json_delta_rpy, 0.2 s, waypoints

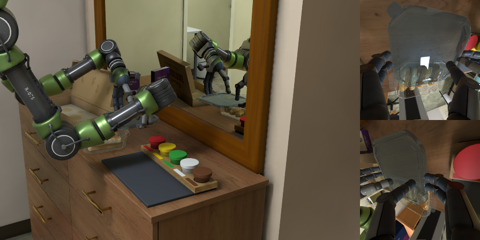R 566 -199 1009, 10 53 -84, -14 -83 -54, 18, tips 0 -18 146, 12 17 146, -12 17 147. L 589 -66 1017, -5 -30 -95, -16 -94 31, 112, tips 0 64 146, 12 -65 146, -12 -65 146. Base. Camera -336 -1530 1588, 60 73 -34, 78 -63 2

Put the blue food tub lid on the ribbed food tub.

{"right": {"position": {"x": -60.4, "y": 20.7, "z": 2.3}, "rotation": {"roll": -0.4, "pitch": 0.6, "yaw": -2.0}, "grip": 0.02, "thumb": {"thumb_x": 0.0, "thumb_y": -0.2, "thumb_z": 0.1}, "index": {"index_x": 0.0, "index_y": -4.8, "index_z": -1.0}, "middle": {"middle_x": 0.0, "middle_y": -5.5, "middle_z": -1.8}}, "left": {"position": {"x": -56.7, "y": 14.8, "z": 0.5}, "rotation": {"roll": -1.4, "pitch": 0.8, "yaw": -2.5}, "grip": 0.77, "thumb": {"thumb_x": 0.0, "thumb_y": 0.2, "thumb_z": -0.1}, "index": {"index_x": 0.0, "index_y": 11.0, "index_z": 2.0}, "middle": {"middle_x": 0.0, "middle_y": 11.0, "middle_z": 2.0}}}
